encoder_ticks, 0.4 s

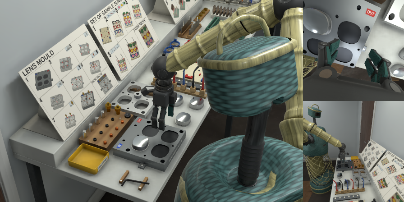R joints 132 28 34 110 -59 -52 13, 718 -159 87, 0 1 -100, 63 -78 -1, 83. Torso joints 584. Base. Camera -404 477 1115, 72 -37 -59, -47 -88 -1
3551,2371,2437,3296,1372,1461,2197,83,584,0,0,2048

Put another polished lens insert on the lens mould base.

3553,2452,2404,3245,1362,1417,2076,83,585,0,0,2048
